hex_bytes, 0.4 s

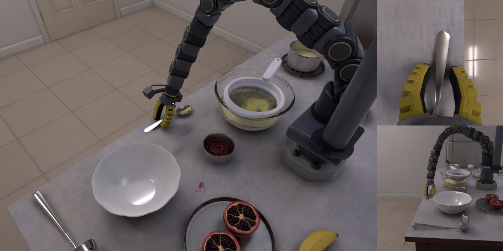R -78 630 650, -34 90 -27, -60 1 80, 28. Camera 651, 1 71 70, 100 -2 0

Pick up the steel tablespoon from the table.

80080080080881D802FF3
